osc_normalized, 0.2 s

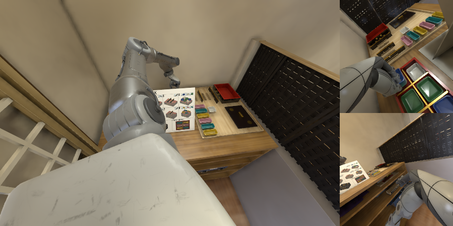R 138 -165 56, 0 85 -52, 99 8 14, 104, tips 9 -10 133, 25 112 135, 6 113 135, -11 113 131. L 445 767 101, -26 5 -97, -90 34 26, 0, tips 17 -42 135, 25 -57 134, 6 -57 133, -11 -43 71. Base. Head 64 48. Camera 85 74 695, 29 60 -75, 90 -43 0

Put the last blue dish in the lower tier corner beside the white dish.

[0.000, 0.000, 0.000, 0.000, 0.000, 0.000, -1.00, 0.000, 0.000, 0.000, 0.000, 0.000, 0.000, 0.000, 0.000, 0.000, 0.000, 0.000, 0.000, 0.003, 0.018, -0.009, -0.038, 0.020, 0.027, 1.00, 0.000, 0.000, 0.000, 0.000, 0.000, 0.000, 0.000, 0.000, 0.000, 0.000, 0.000, 0.000, 0.000, 0.000, 0.000, 0.000, 0.000]
